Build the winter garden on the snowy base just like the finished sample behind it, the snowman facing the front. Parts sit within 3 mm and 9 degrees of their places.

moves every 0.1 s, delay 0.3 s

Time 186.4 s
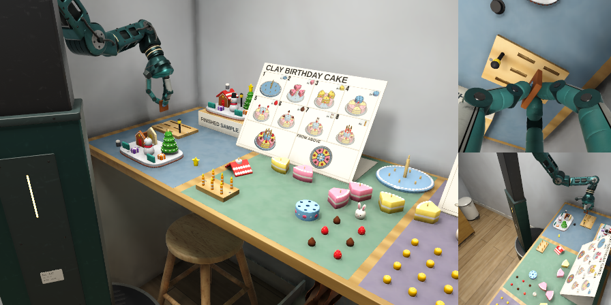C524 R438594578504599509433496575007t500486652i510506651m490506651e396534525

R511502502515538504500
R509502499513539505500
R507501496512539507500
R505500494511539509500
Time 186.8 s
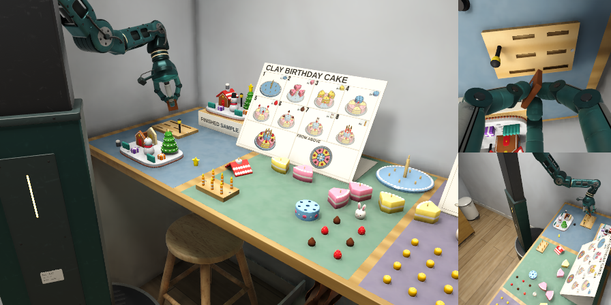C524 R445595582515594529491472596007t500486652i510506651m490506651e402532525

R503500491510539510500
R502499489509538510500
R500499487508538511500
R499499486507537512500
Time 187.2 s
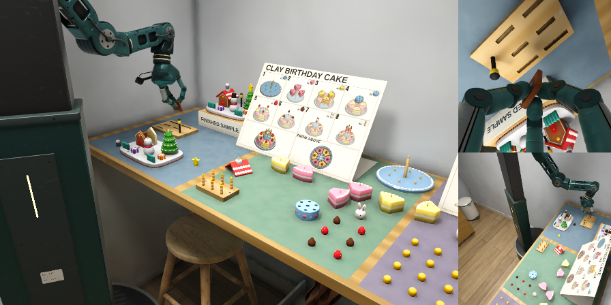C524 R448596581523591534541460582007t500486652i510506651m490506651e404533522

R498498486506536512500
R497498484505535512500
R495498481504534513500
R492498476503534514500
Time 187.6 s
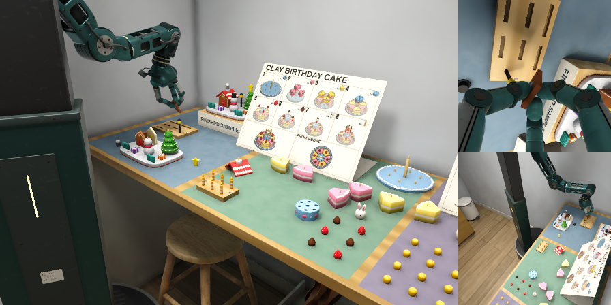C524 R448595575526592529587464535007t500486652i510506651m490506651e405538513

R489498470501536515500
R485499462499537515500
R481501454496536515500
R478504452493531514500
